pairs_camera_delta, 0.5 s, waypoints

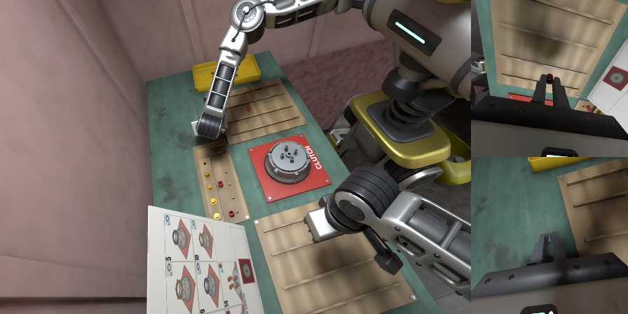R -95 -121 792, -11 -18 98, 96 -27 6, 13. L 195 163 467, 9 54 84, -96 27 -7, 14. Base. Camera 599, -9 -54 -84

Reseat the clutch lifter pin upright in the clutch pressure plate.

R: position x=-1 y=-7 z=-10 rotation rx=+0.0 ry=-0.3 rz=-0.4 grip=-4 | L: grip=-6 | base forward=+0 left=+0 turn_left=+0.0
